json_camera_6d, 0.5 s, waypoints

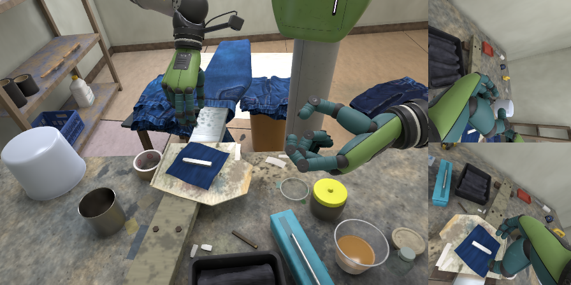R -42 -70 617, 13 73 68, -31 68 -67, 50, tips 15 14 124, 24 79 125, 6 80 125, -10 40 66, -22 39 59. L 106 -25 374, -88 -37 30, 45 -86 23, 14, tips 17 -26 106, 17 -68 108, 7 -43 74, -10 -40 66, -21 -39 60. Camera 1393, -11 -73 -68
{"right": {"position": [-0.042, -0.070, 0.617], "rotation": [0.941, 0.127, -0.313, -0.313, 0.676, -0.667], "gripper": 0.050, "thumb": [0.015, 0.014, 0.124], "index": [0.024, 0.079, 0.125], "middle": [0.006, 0.080, 0.125], "ring": [-0.010, 0.040, 0.066], "little": [-0.022, 0.039, 0.059]}, "left": {"position": [0.106, -0.025, 0.374], "rotation": [-0.174, -0.339, -0.925, 0.447, -0.864, 0.232], "gripper": 0.014, "thumb": [0.017, -0.026, 0.106], "index": [0.017, -0.068, 0.108], "middle": [0.007, -0.043, 0.074], "ring": [-0.010, -0.040, 0.066], "little": [-0.021, -0.039, 0.060]}}

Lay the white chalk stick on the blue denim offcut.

{"done": true}
